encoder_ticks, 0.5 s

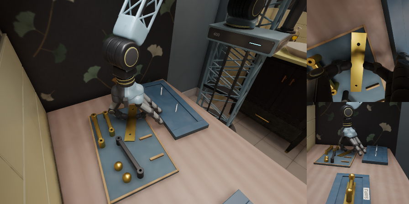R joints 10 58 12 85 -16 45 -129, 794 -22 19, -10 0 -99, -75 66 7, 28, tips 0 -28 158, 30 115 165, 0 24 161, -30 115 165. Torso joints 599. Base. Camera 1058 355 461, -56 -55 -61, -73 68 5
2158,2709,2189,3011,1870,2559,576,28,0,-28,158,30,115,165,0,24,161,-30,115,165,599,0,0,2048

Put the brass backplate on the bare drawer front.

2152,2712,2186,2994,1869,2592,578,13,0,-18,154,30,114,166,0,9,154,-30,111,167,599,0,0,2048
